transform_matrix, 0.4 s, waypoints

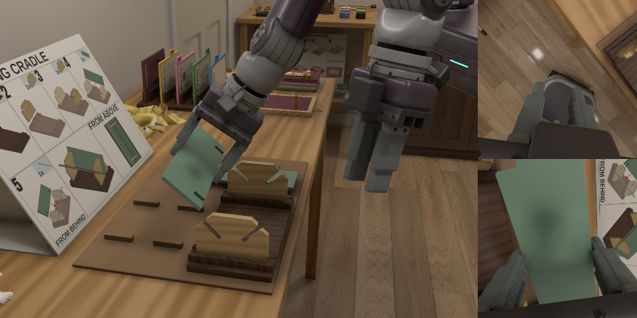R 510 -45 129, 53 -13 -84, 80 -24 55, 71. L 325 199 203, 22 12 -97, 31 -95 -4, 30. Base. Camera 567 754 487, -14 -90 -41, -99 15 0
right matrix: 0.275 0.800 0.533 0.510 0.961 -0.244 -0.129 -0.045 0.027 0.548 -0.836 0.129; gripper: 0.071
left matrix: 0.924 0.313 0.219 0.325 0.294 -0.949 0.117 0.199 0.245 -0.044 -0.969 0.203; gripper: 0.030
base: 0.000 0.000 0.000

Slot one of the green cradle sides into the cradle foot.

right matrix: 0.371 0.755 0.541 0.502 0.929 -0.305 -0.211 -0.027 0.006 0.581 -0.814 0.118; gripper: 0.061
left matrix: 0.924 0.313 0.219 0.325 0.293 -0.949 0.120 0.199 0.246 -0.047 -0.968 0.203
